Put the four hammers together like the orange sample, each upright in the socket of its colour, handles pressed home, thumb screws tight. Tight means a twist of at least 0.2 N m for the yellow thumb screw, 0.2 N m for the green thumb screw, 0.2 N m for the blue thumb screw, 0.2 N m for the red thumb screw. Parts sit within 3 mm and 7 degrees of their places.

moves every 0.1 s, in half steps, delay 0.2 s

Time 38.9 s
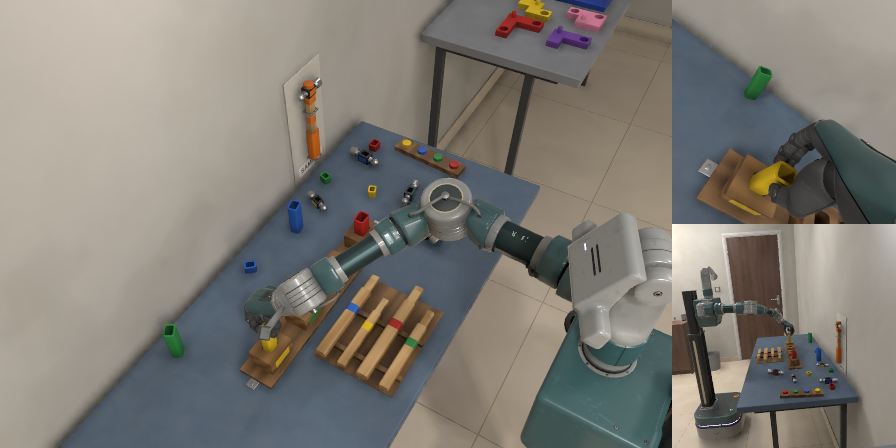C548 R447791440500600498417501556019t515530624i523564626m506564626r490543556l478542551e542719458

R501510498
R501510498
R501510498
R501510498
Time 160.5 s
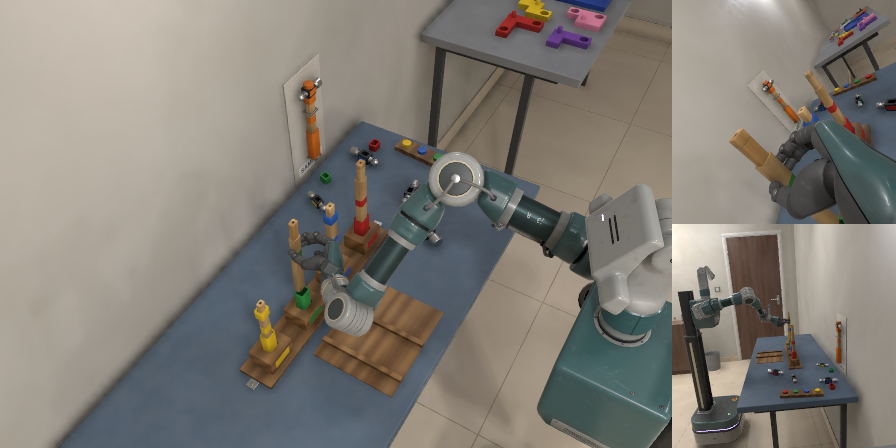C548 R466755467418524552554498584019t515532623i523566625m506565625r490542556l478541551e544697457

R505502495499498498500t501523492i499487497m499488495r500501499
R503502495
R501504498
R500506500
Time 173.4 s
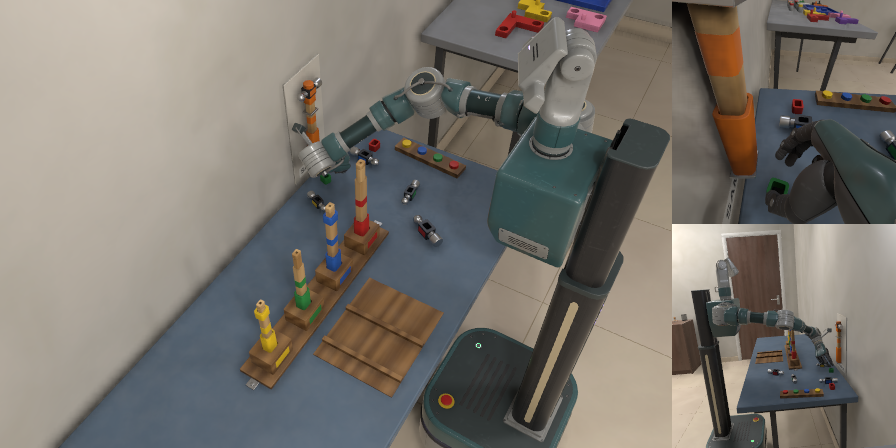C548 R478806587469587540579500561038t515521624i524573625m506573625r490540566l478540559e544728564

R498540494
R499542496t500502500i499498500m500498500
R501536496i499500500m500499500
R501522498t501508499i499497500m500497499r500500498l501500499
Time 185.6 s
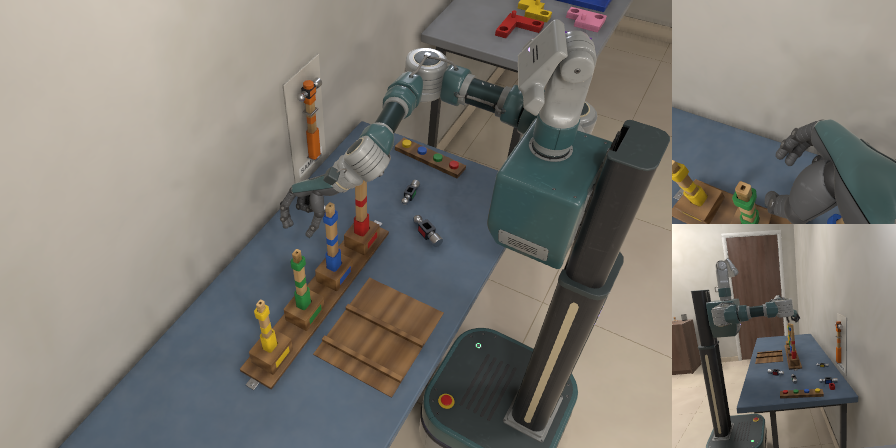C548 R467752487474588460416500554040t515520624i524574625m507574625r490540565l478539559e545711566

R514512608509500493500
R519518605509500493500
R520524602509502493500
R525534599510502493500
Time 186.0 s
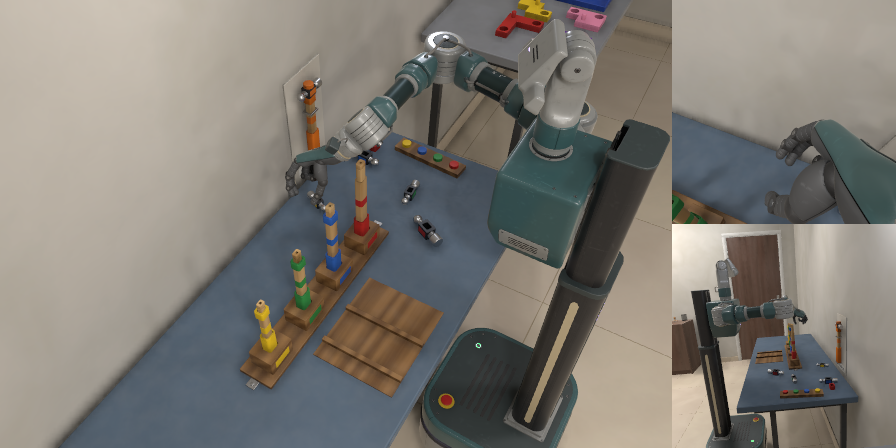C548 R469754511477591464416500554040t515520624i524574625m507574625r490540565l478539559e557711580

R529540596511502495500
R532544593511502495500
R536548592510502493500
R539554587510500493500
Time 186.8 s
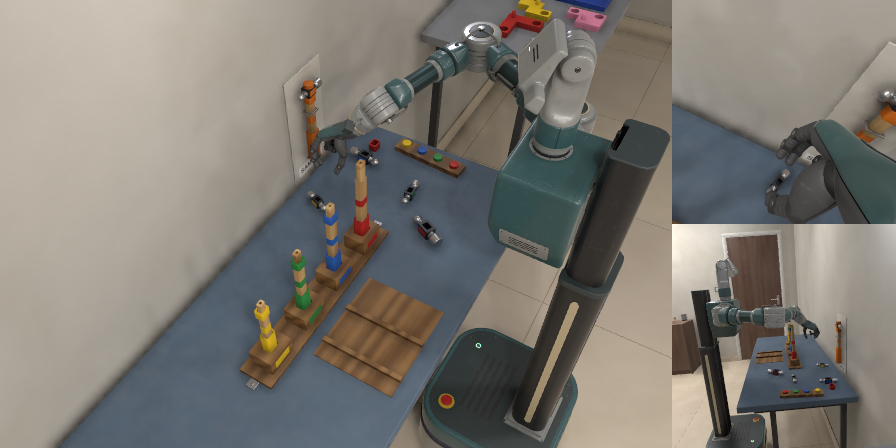C548 R484773551485596478416500555040t515520624i524574625m507574625r490540565l478539559e583718595

R544550585510502493500
R543546588510502493500
R543542588510502493500
R544542592510502493500e550500509
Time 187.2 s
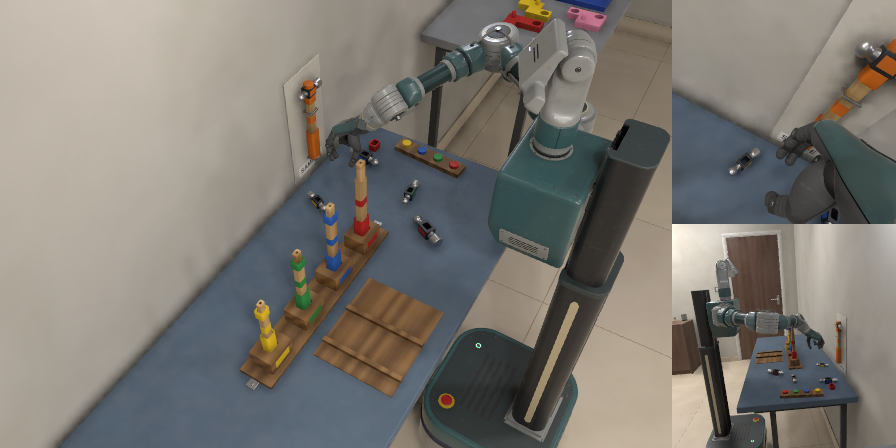C548 R494785573490598485417500556040t515520624i524574625m507574625r490540565l478539559e595721598

R544538592511502495500
R543534594509502495500
R542536592509502493500
R541534595509502493500
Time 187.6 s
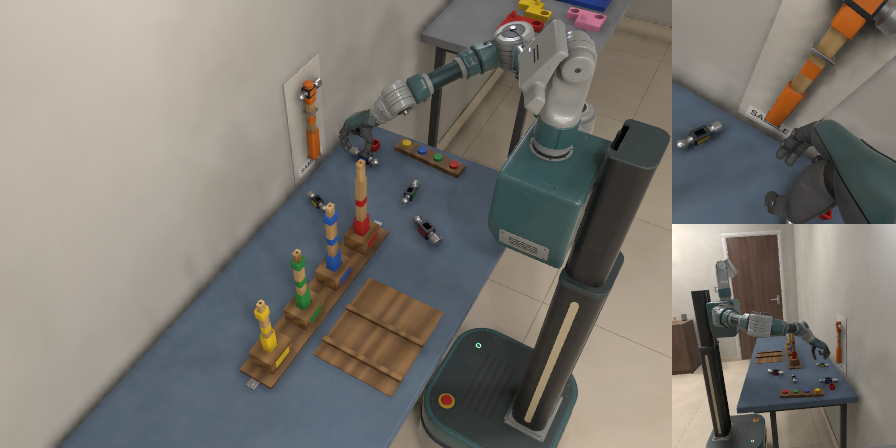C548 R502793590494599492418500557040t515520624i524574625m507574625r490540565l478539559e605722600

R541534595509502493500
R539532587509502495500
R534530576507502496500
R523526552
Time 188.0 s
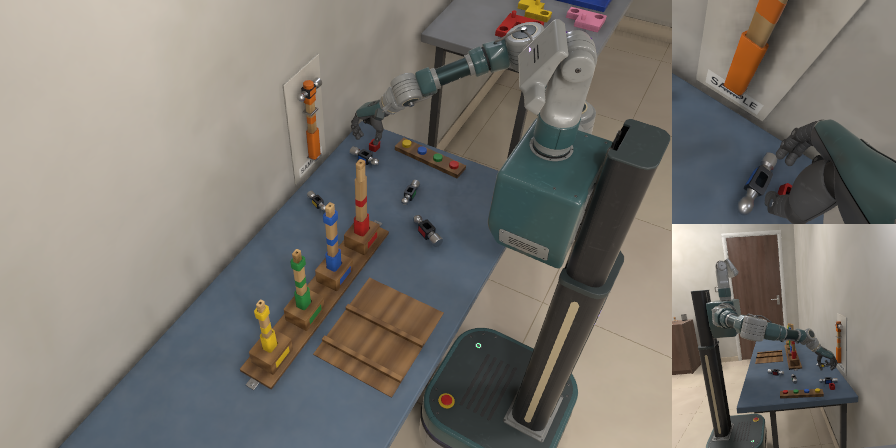C548 R511800611498600497419500558040t515520624i524574625m507574625r490540565l478539559e611723600

R512522528502500499500
R504514507
hold
hold
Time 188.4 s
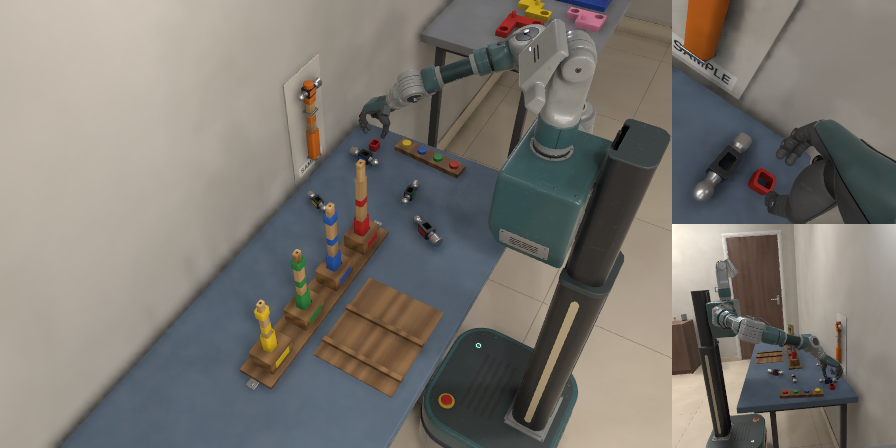C548 R515806621500600499419500558040t515520624i524574625m507574625r490540565l478539559e612725600

hold
R501498498
R501504498
R498516494e487504499
R496530493e483508499
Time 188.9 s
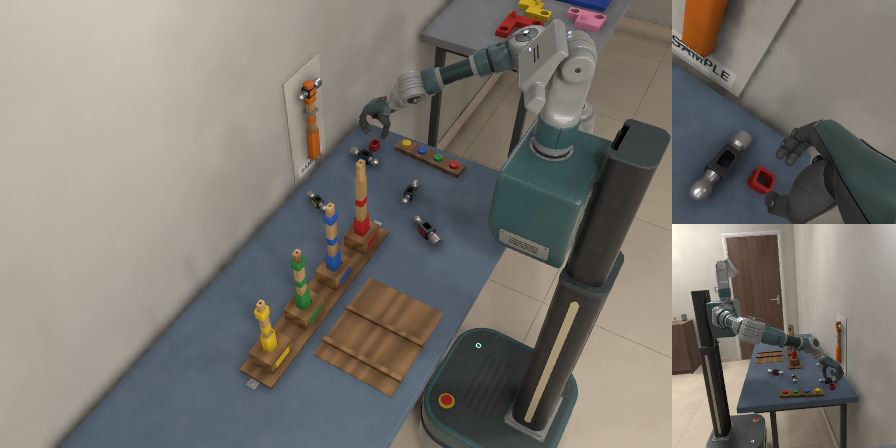C548 R515807621500600500419500558040t515520624i524574625m507574625r490540565l478539559e612725600

R496540493500502500500
R498544494t500503500i500497500m500497500
R499532496t500505500i500498500m500498500
R501520498t500501500i500499500m500500501
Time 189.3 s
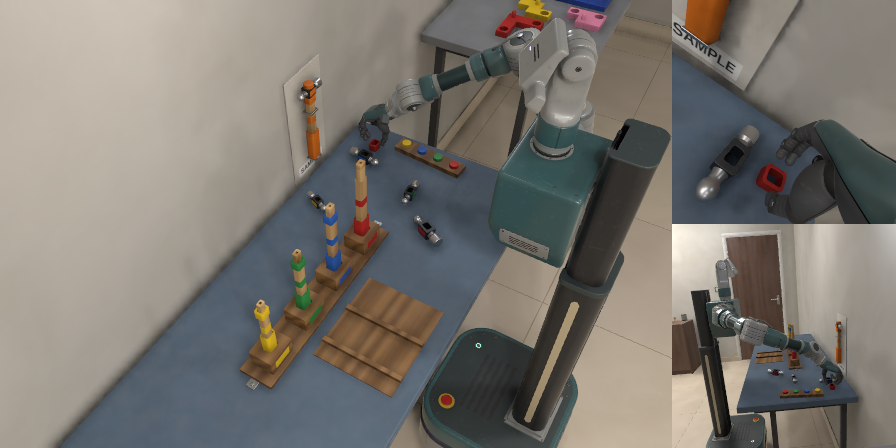C548 R515816620500600499419500559037t515521624i524573625m507573625r490540565l478539559e608728599

Rt500503500i500499500m500499500
Rt500499500
hold
Rt500503500i500497500m500496500
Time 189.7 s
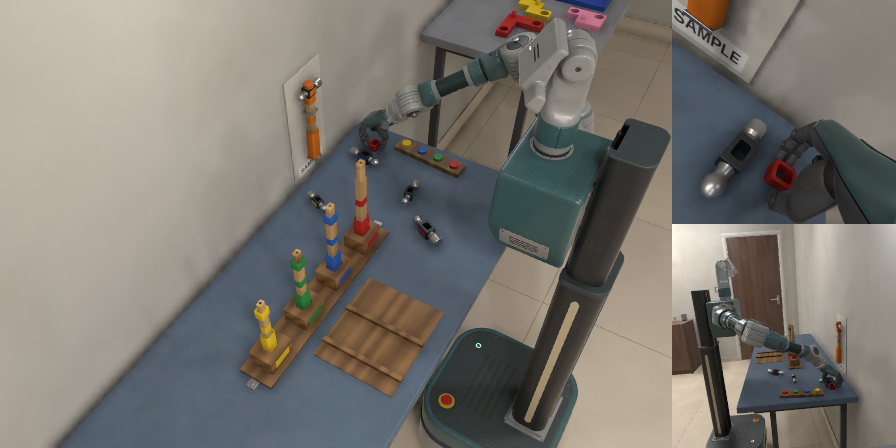C548 R515817620500600500419500559034t515523624i524572625m506571625r490540565l478539559e608729599

Rt500505500i500495500m500495500
hold
Rt500504500i500495500m500495500
Rt499500500i500495500m500495500
Rt500501500i500499500m500499500
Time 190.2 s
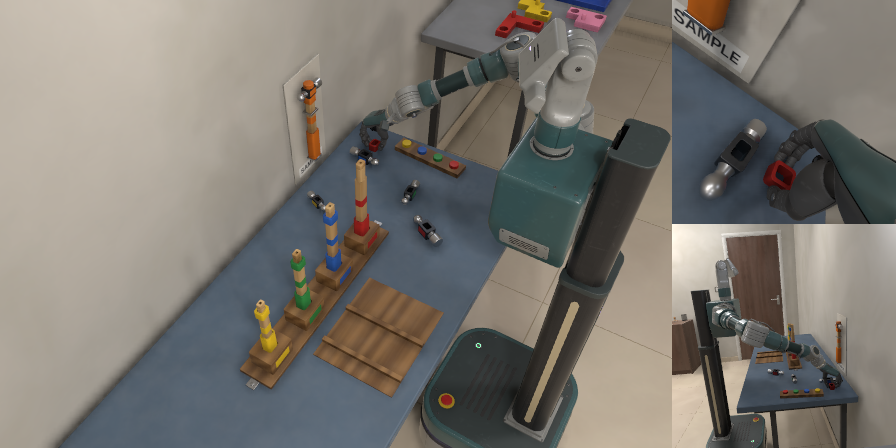C548 R515817620500600500419500559025t515527625i524567625m506567625r490540565l478539559e608729599

Rt500509498i499498499m500498499r500500499
Rt501517496i499496499m499496498r500500497l501501497
Rt502519495i499493498m499493497
Rt502516495i499492498r500500497
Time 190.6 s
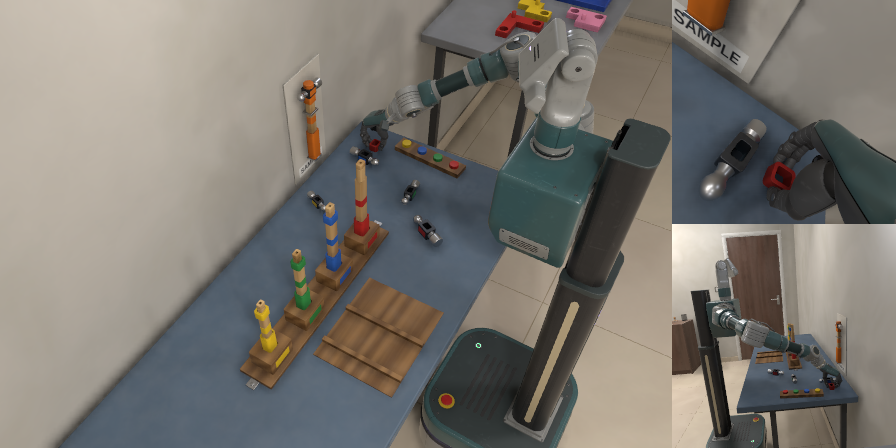C548 R515817620500600500419500559024t515527625i524566625m507566626r490540565l478539559e608729599

Rt502517495i499490497m500490496r500500497l501500498
Rl500500498
Rt501517495r500500497l500500498
R499494498r500500497l500500498
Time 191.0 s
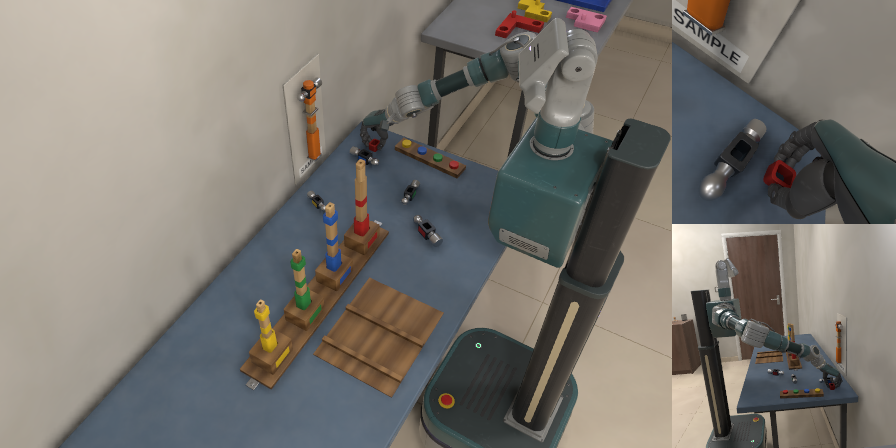C548 R515817620500600500419500559022t515529624i524566625m506566625r490540561l479540555e608729599

R499478496
R499458488499500498500r499501498l500501498
R492436465499500496500
R486422442499500496500
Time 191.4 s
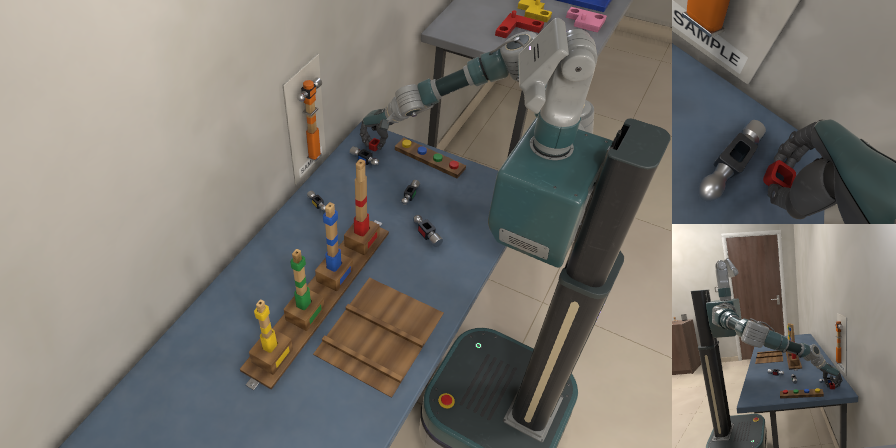C548 R515815620500600499419500559022t515529624i524566625m506566625r491540558l479540553e609727599

R481418424501498496500r500501499l500501499
R481424416500498494500
R480426412500498494500
R481428410500498494500r500501499e471468500
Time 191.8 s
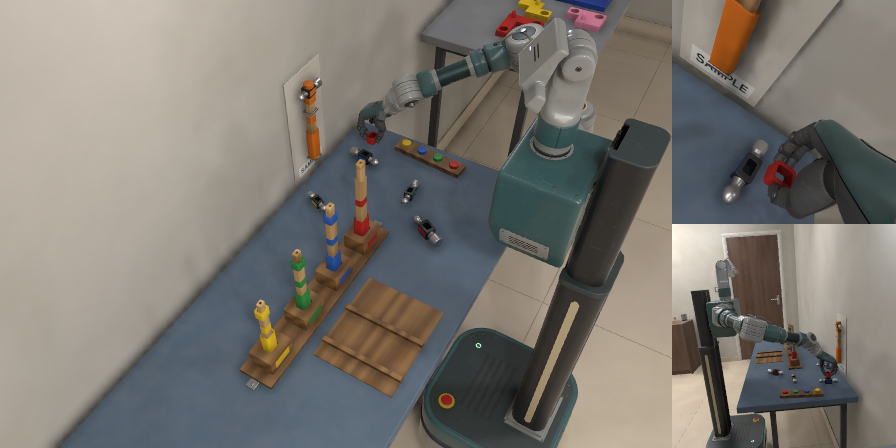C548 R512799608503600499419503558022t515529624i524566625m506566625r490541557l478541552e608721600

R483428409500498494500e466468499
R483428409500498494500
R484428411501496496500
R486428413503496495500
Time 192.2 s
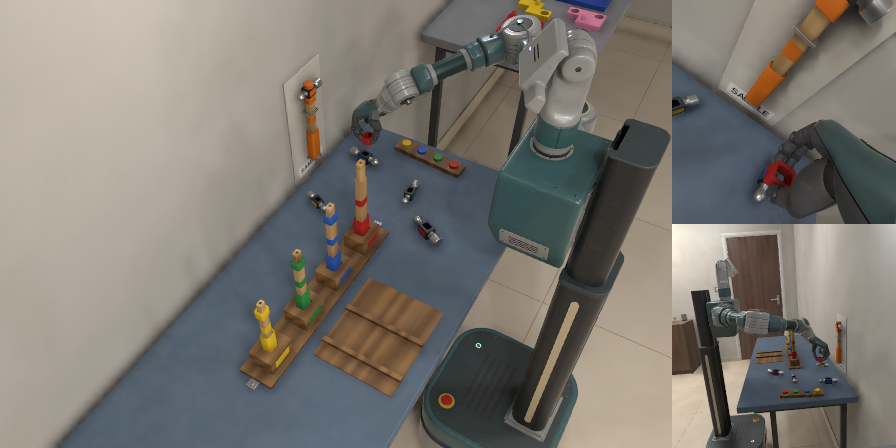C548 R508784589507600500418506557022t515529624i524566625m506566625r490542556l478541551e602715599

R490424411502498493500e453454488
R492424411502498493500
R494424412500496494500
R495422414500496494500
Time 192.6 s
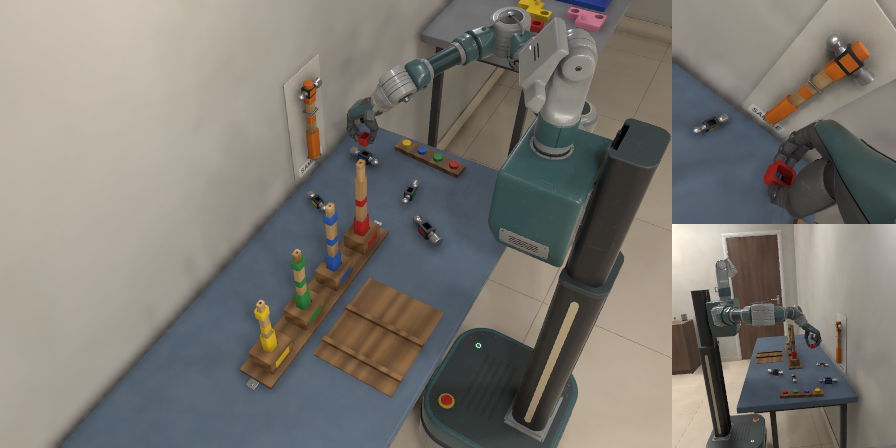C548 R505766569511599502417508556022t515529624i524566625m506566625r490542556l478541551e592706597

R497422416500496494500
R496424412500496494500
R498426411500498494500
R495430408502498491500
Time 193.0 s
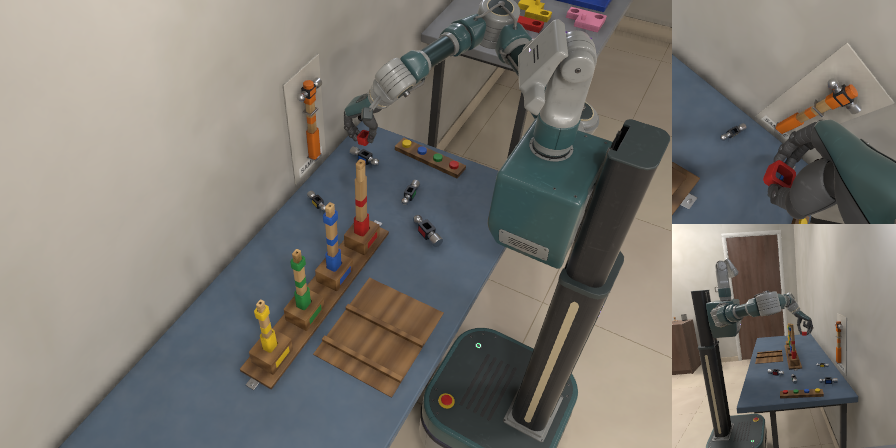C548 R504750551515599503416511553022t515529624i524566625m506566625r490542556l478541551e581697591

R490442403500498492500
R483458403497498490500
R481482418497498490500
R483504438497498490500
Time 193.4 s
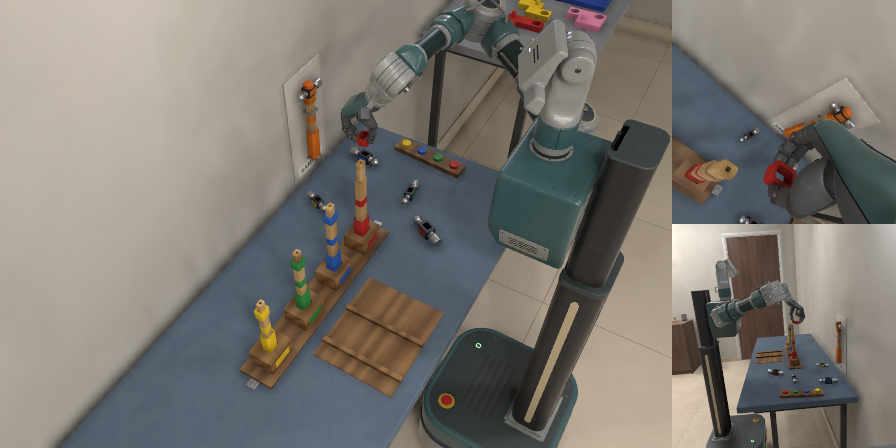C548 R502738532521598503416516552022t515529624i524566625m506566625r490542556l478541551e567687581

R488520466
R496522487
R501514498
hold
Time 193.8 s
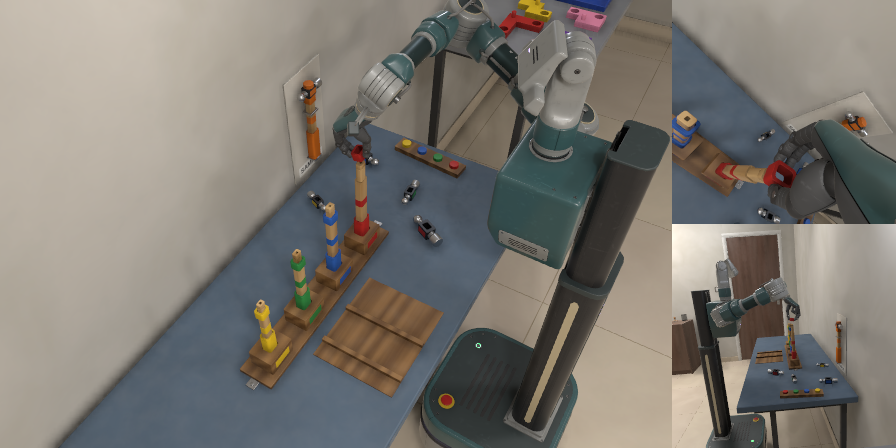C548 R500740524525597502417521551022t515529624i524566625m506566625r490542556l478541551e560688576

R501500498499500498500
hold
R499500496500500500500
hold
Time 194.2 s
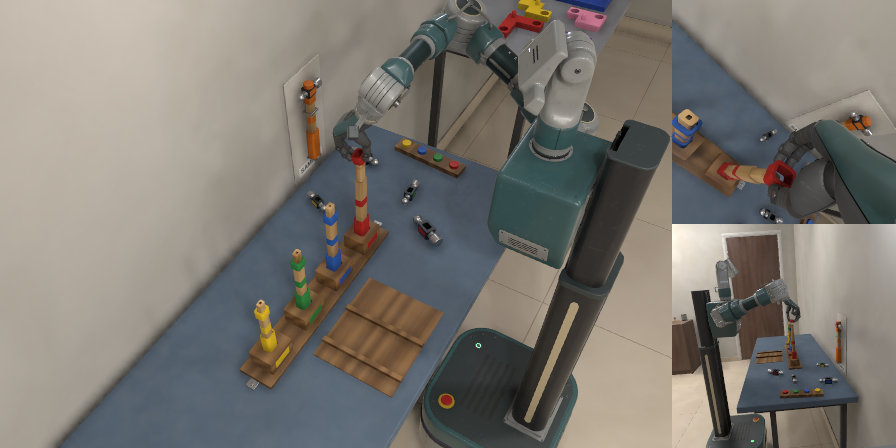C548 R500741524526597502417521551022t515529624i524566625m506566625r490542556l478541551e560688576

R498502499499502498500
R496504501501504496500
R496504501501504496500
R496504499501504496500
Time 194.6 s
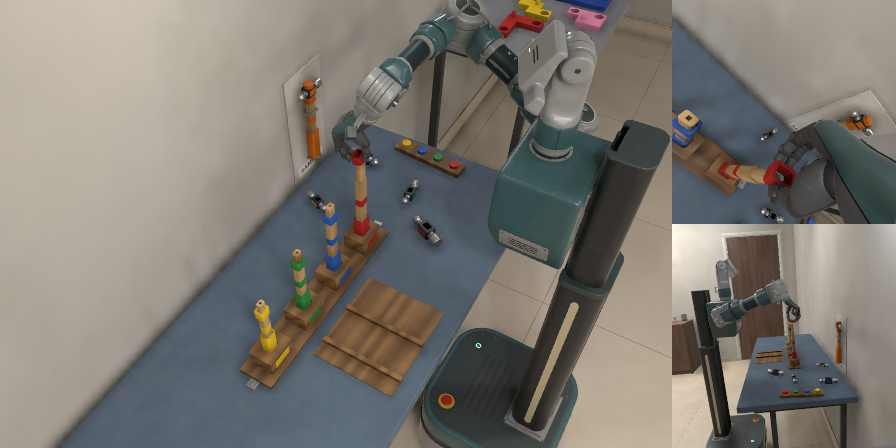C548 R499742524528596501418523553022t515529624i524566625m506566625r490542556l478541551e560688575

R498506499
R499508498
R506504498
R508500498
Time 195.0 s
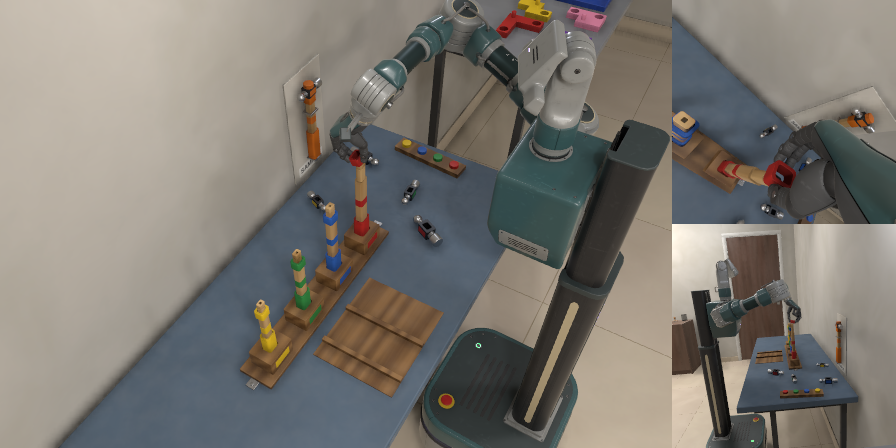C548 R499743524529596501419524554022t515529624i524566625m506566625r490542556l478541551e559689575

R508498498
R508500498501500504500
R508502498499500511500
R508502498499500517500
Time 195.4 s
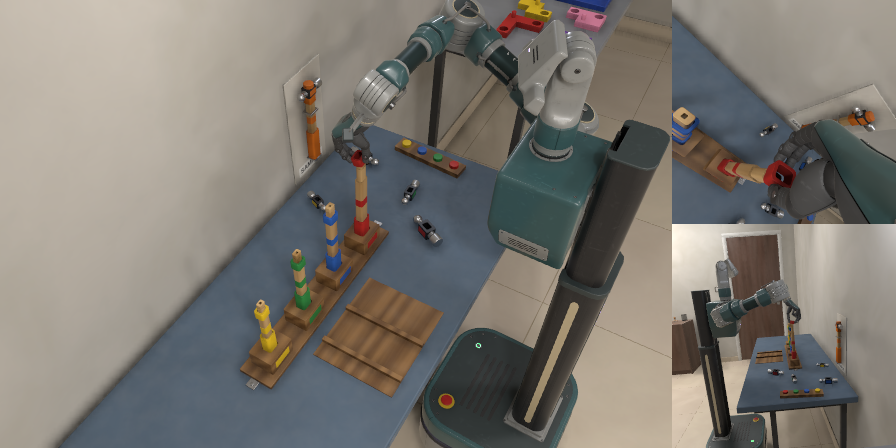C548 R500743525528596501419523554022t515529624i524566625m506566625r490542556l478541551e560689576

R508502498499500519500
R508502498500500521500
R505502496500500521500
R505502496499500519500
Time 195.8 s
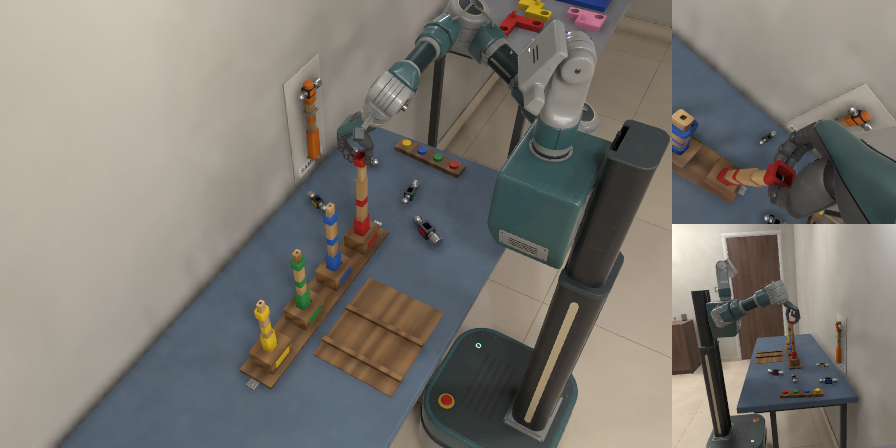C548 R501744525515599500417513554022t515529624i524566625m506566625r490542556l478541551e564690579

R505502496499500519500
R503504497500500516500
R501506498501500510500
R499508496
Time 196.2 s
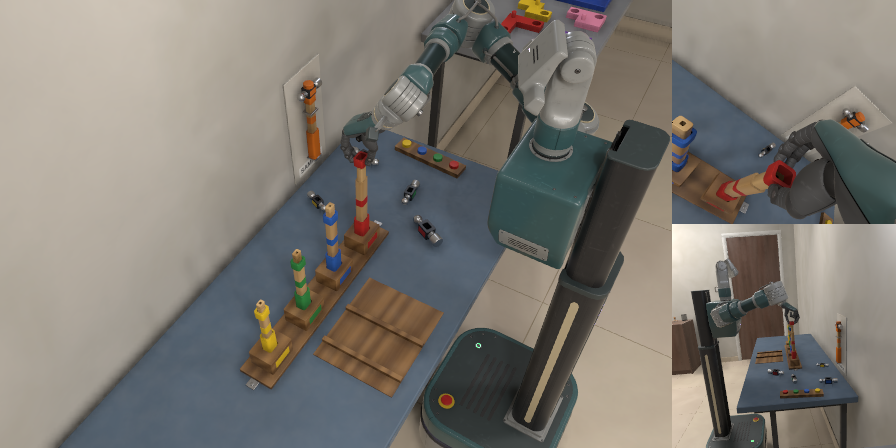C548 R502744525500600500416500554022t515529624i524566625m506566625r490542556l478541551e567691582

R497510497
R499512496
R501510498
R501510498e501500502
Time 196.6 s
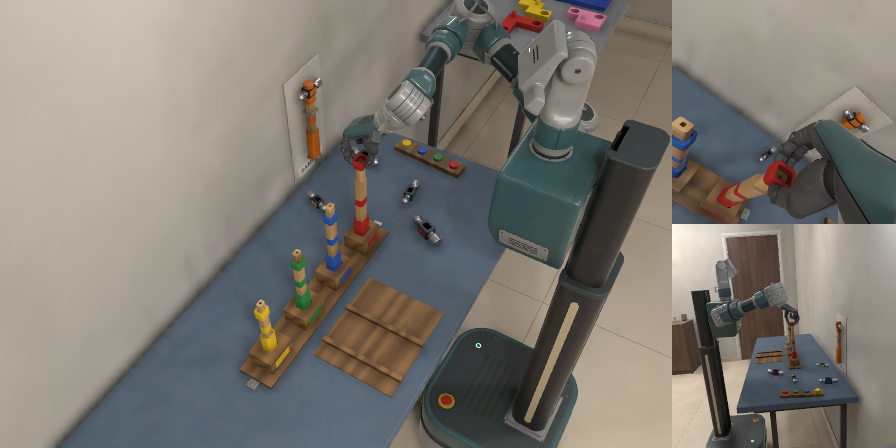C548 R501746525500600500416500554022t515529624i524566625m506566625r490542556l478541551e566692582

R501510498
R501510498
R501512498
R501512498
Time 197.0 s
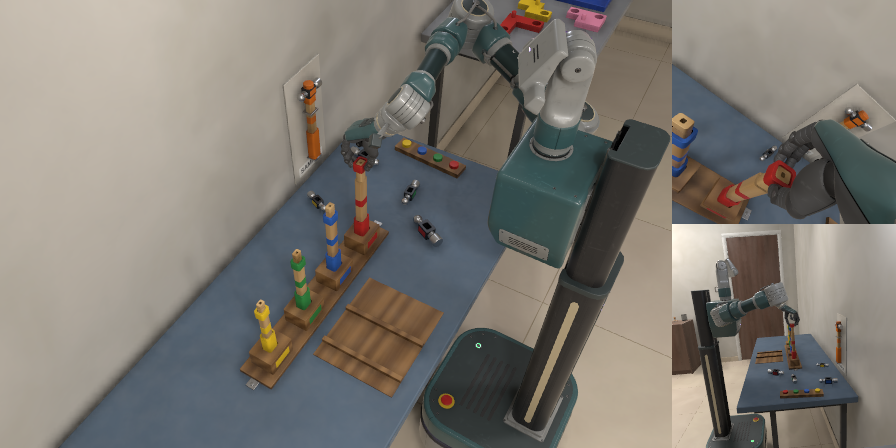C548 R501749525500600500416500554022t515529624i524566625m506566625r490542556l478541551e566692582

R501512498
R499510496
R499510496
R501510498
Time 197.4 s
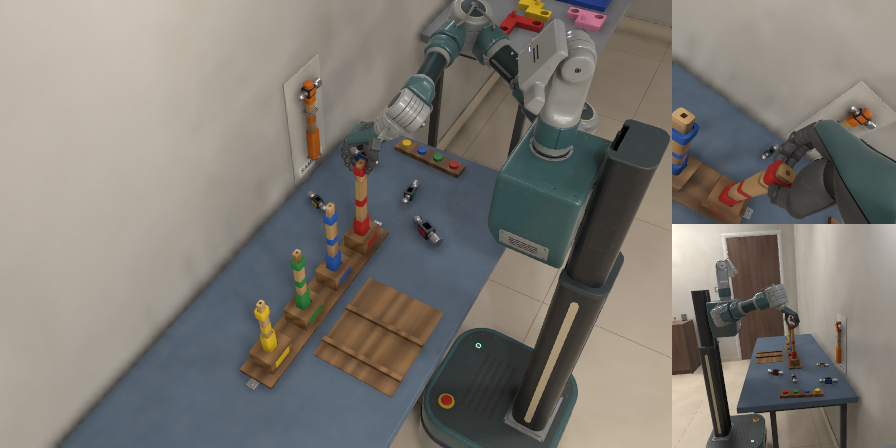C548 R501751525500600500416500554022t515529624i524566625m506566625r490542556l478541551e566694582

R501510498
R501510498
R501512498
R501512498
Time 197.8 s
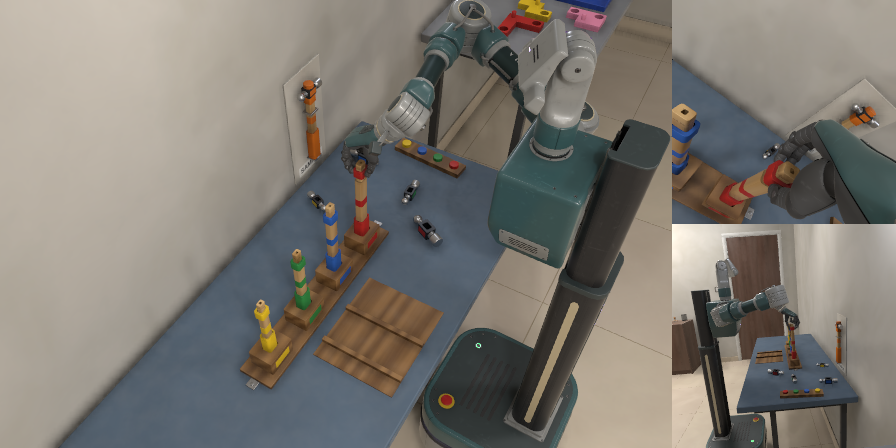C548 R501754525500600500416500554022t515529624i524566625m506566625r490542556l478541551e565695582

R501510498
R499510498
R499510498
R501508498
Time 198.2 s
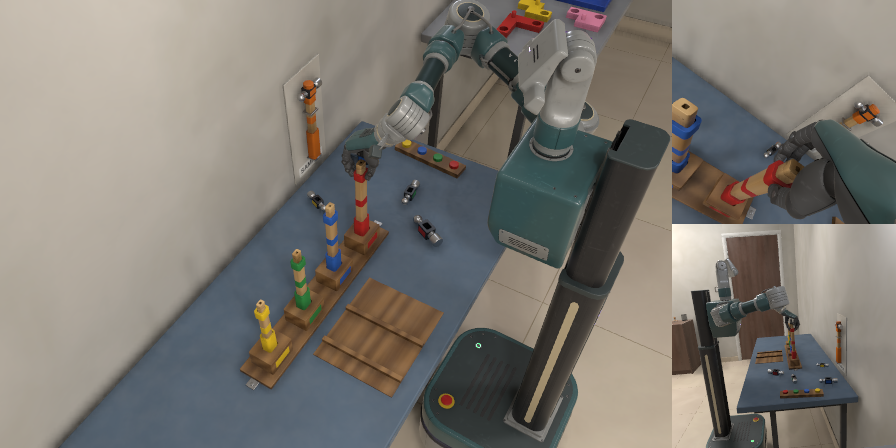C548 R501756525500600500416500554022t515529624i524566625m506565625r490542556l478541551e565696583

R501508498
R499500498
hold
hold
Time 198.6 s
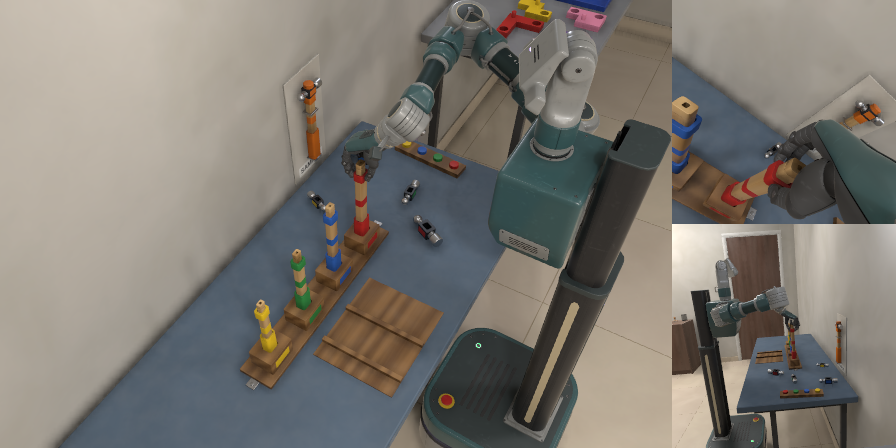C548 R501756525500600500416500554022t515529624i524565625m506565625r490542556l478541551e565697583

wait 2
R501500498
Rt501510498i499495499m500495499
Rt500502500i500499500m500499500
Rt500499500i500501500m500501500
Rt500499500i500502500m500501500
Rt500498500i500502500m500502500
Rt500498500i500503500m500503500
Rt500493500i500507500m500507500r500499502l500499502
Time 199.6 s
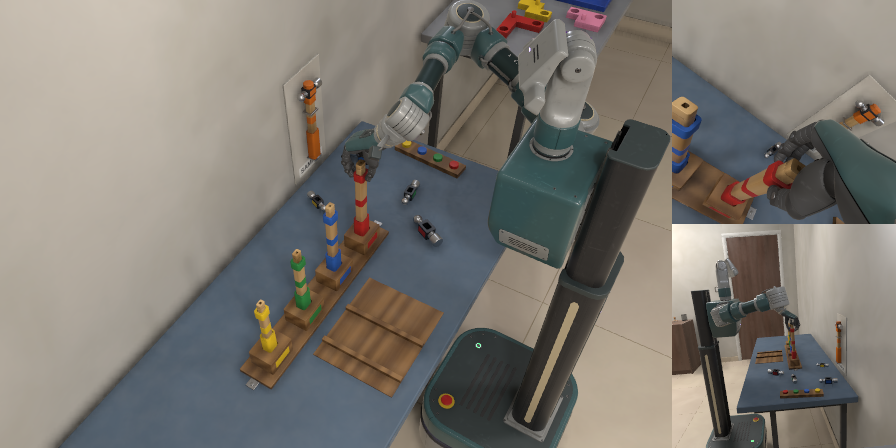C548 R501756525500600500416500554027t515526625i524568625m507567625r490542556l478541551e565696583

R501498496i500506500r500499504l501497503
Rr500497505l501498505
Rr500499506
Rl500500503
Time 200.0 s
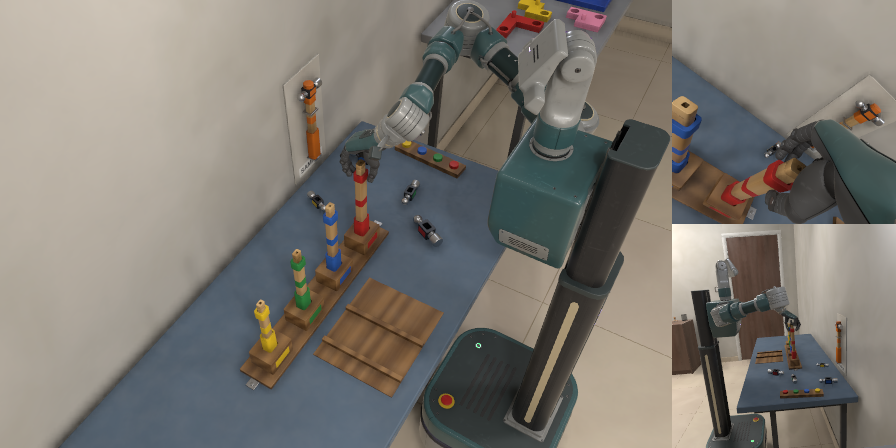C548 R501756525500600500416500554039t515520625i524574625m507574625r490541560l479539555e565696582

Rr500501503
R501496498r500500502l500500502
R501484498r500500502
R501468498l500500502
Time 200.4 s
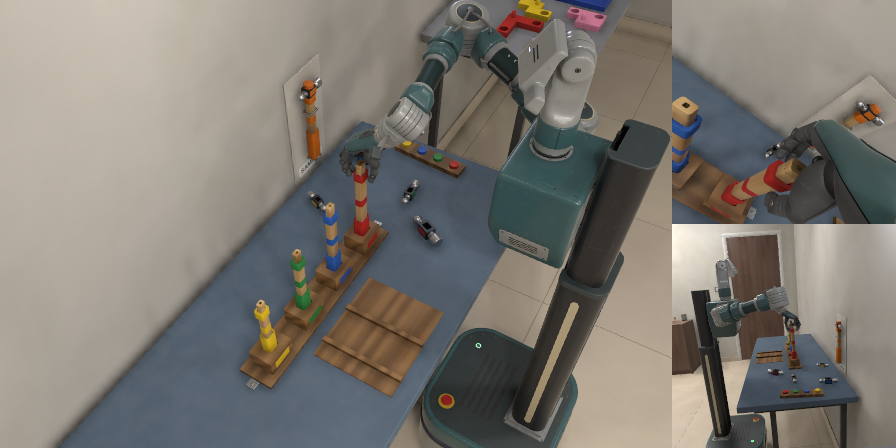C548 R501756525500600500416500554040t515519625i524574625m507574625r490540565l478539558e565696582

R501452498
R506444500500504500500
R518442505500514500500
R538456518500530500500t500498500i500502500m500502500
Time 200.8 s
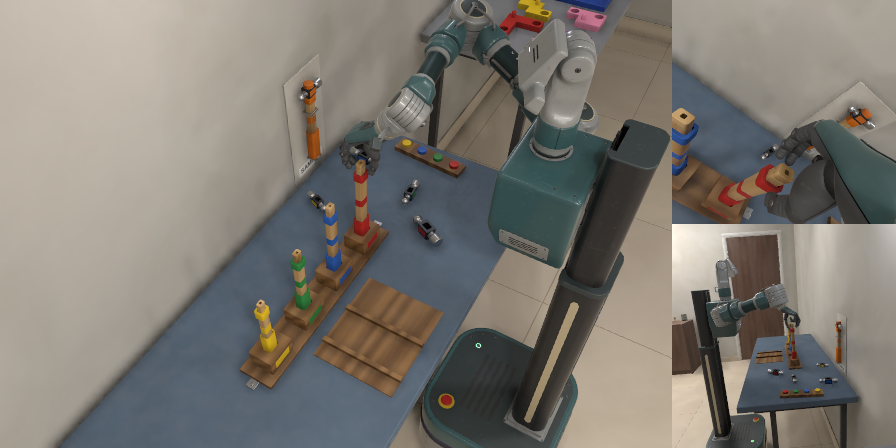C548 R502747525500600500416500555040t515519625i524574625m507574625r490540566l478539560e567692582

R563482534500548500500
R574514544500562500500t500499500e528468505
R571544547500570500500e523454492
R560566544500572500500e509450479
